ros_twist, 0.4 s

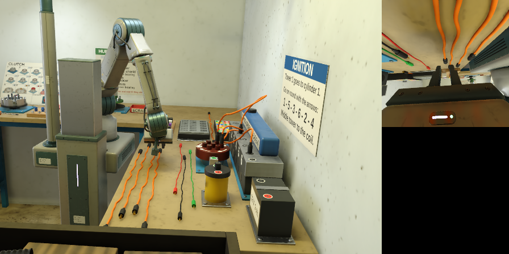R -36 -284 54, 76 9 -64, -12 99 -1, 20. Base. Camera -1422 -523 512, 96 8 -26, 9 -99 4

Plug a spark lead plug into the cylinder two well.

twist: {linear: {x: 0.089, y: 0.008, z: -0.056}, angular: {x: 0.00, y: 0.00, z: -0.02}}
gripper: {position: 0.020}
cmd_vel: {linear: {x: 0.000, y: 0.000}, angular: {z: 0.000}}
